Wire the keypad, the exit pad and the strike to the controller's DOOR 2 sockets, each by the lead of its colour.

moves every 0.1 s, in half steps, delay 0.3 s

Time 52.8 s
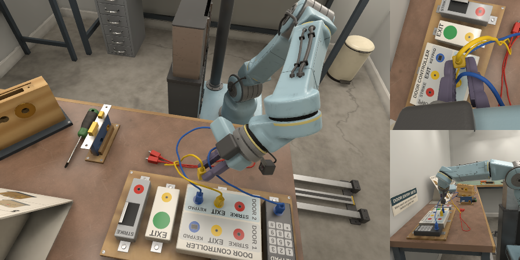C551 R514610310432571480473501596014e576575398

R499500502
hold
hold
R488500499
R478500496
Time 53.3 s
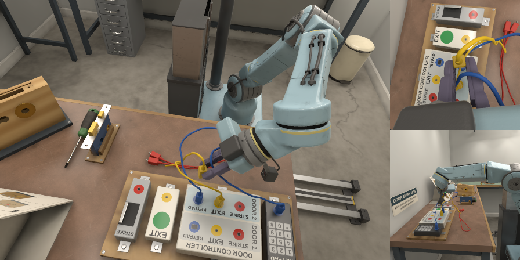C551 R514609310428568486481500598014e579577394

R474500495
R476500495
R474500495
R474500495
R474500495
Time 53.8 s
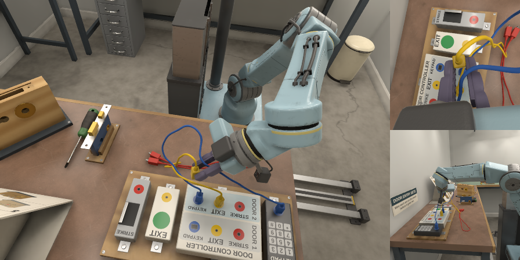C551 R510609309428568486481500598014e577578392

R476500495
R487500496
R496500499
hold
hold
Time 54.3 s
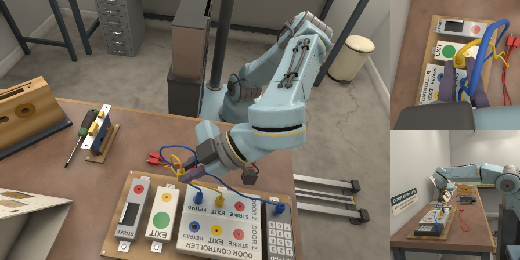C551 R504610308428568486481500598014e574579389

hold
hold
R502500501
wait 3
R482504503
R465508507
R458512509
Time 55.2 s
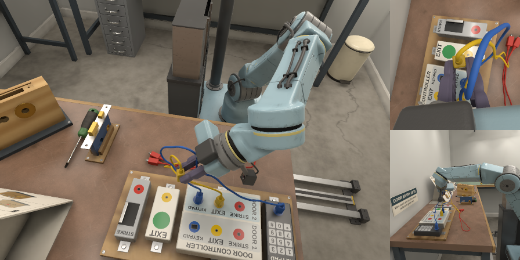C551 R503610308428568486481500598014e574579389

R460512510
R458512509
R462514508500498500500
R480526505501484498500
R501540502499470498500
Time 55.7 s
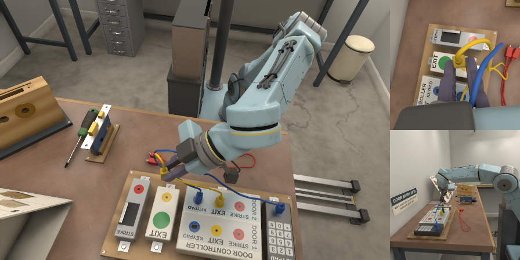C551 R495612310428568486481500598014e570579389

R516548502498464499500
R527550501500464500500
R525548501501464498500
R518544501501464498500
R513534499501468498500
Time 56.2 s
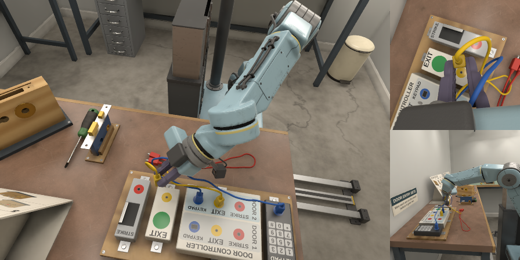C551 R492622311434569471460500592014e567576394

R509522498500476500500
R502512499500488500500
hold
hold
R500506500
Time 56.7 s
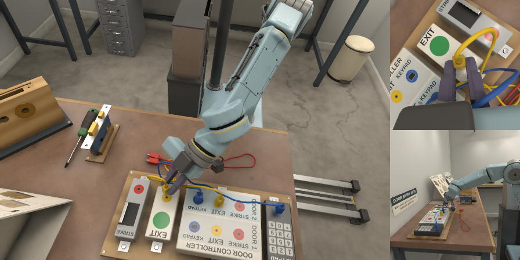C551 R496631311445570454436500577014e563572402

R499512502
R500514500
R500512500
R500512500
R500512500500498500500
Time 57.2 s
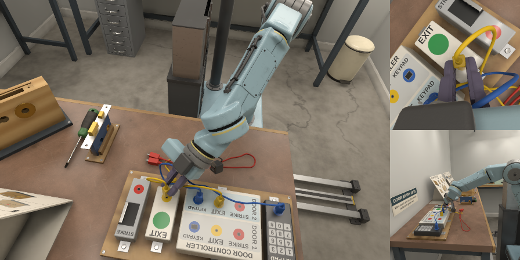C551 R496633311445570454436500577014e563572402

R500508500
hold
hold
R500508500
R500514500
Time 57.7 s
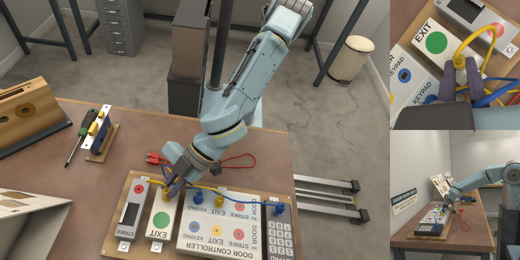C551 R496636311445569453436500576014e563572401

R500516500
R500518500
R500522500
R500522500
R500518500
hold
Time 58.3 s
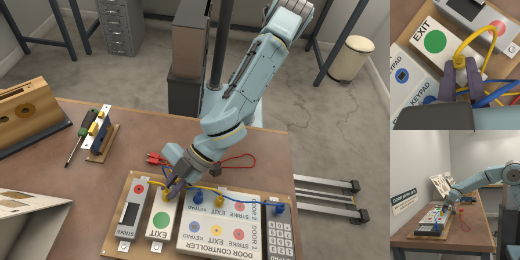C551 R496637311445569453435500576014e564573400

R500512500
R500506500
R500502500
R500498500
hold
hold
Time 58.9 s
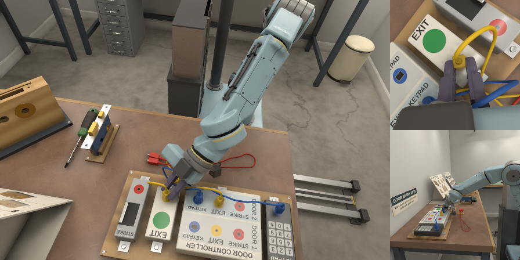C551 R496638311445569453435500576014e564573400

R500498500500500500510
R500498500500500500506
hold
hold
R503496503
